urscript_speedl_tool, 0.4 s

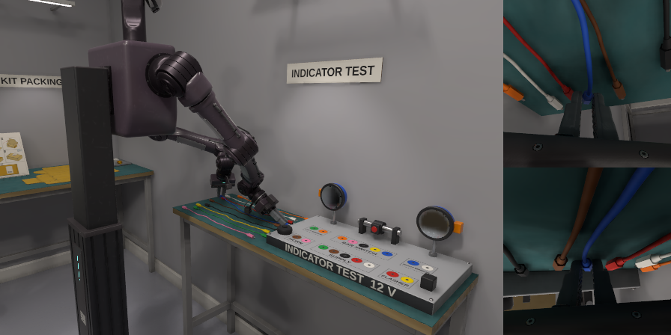R 134 501 1332, 71 61 -36, 45 0 89, 12. L -142 476 1628, -14 85 51, -96 1 -27, 12. Base. Camera 1316, 0 21 98, 100 -1 0

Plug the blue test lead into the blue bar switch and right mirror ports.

speedl(in_tool([-0.013, -0.009, -0.011, -0.16, 0.13, 0.23]), a=5) # right
rq_move(255) # right
speedl(in_tool([0.016, 0.010, -0.036, 0.22, 0.00, -0.22]), a=5) # left
rq_move(255) # left
set_base([0.000, 0.000, 0.000])
